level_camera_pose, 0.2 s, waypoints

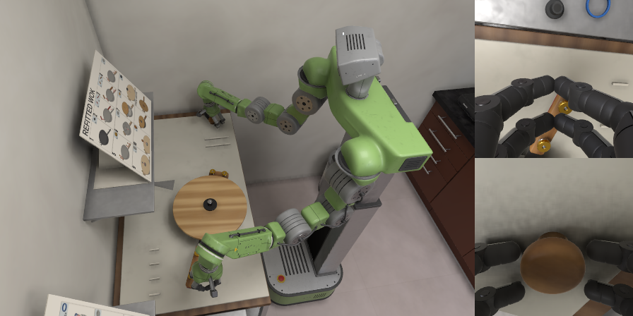R -92 1312 1320, 15 98 12, -63 0 78, 48, tips 18 -32 131, 18 32 131, -18 32 131, -18 -32 131. L -83 1122 371, -14 99 -4, -96 -15 -25, 0, tips 18 6 146, 18 -7 146, -18 -6 146, -18 7 146. Base. Camera 1327, 2 78 63, 100 -2 0
R477828580515598512437500578048t500500500i500500500m500500500r500500500 L479780343486599496404485475000t500500500i500500500m500500500r500500500 B500500500

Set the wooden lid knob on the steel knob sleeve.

R477828580515598512437500578041t500505499i500495500m500495500r500506500 Lt500497499i500503498m500503498r500497498
